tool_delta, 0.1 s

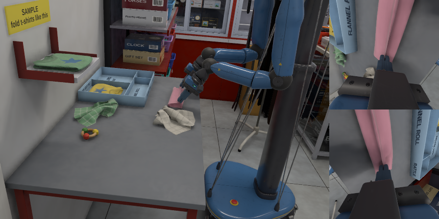R 140 580 1543, -54 84 5, -83 -55 7, 2. L 120 584 1343, -54 84 5, 83 55 -8, 2. Base. Camera 1443, 3 43 90, 100 -7 0

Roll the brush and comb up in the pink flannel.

R500494498500500500498 L499506498500499500498 B500500500
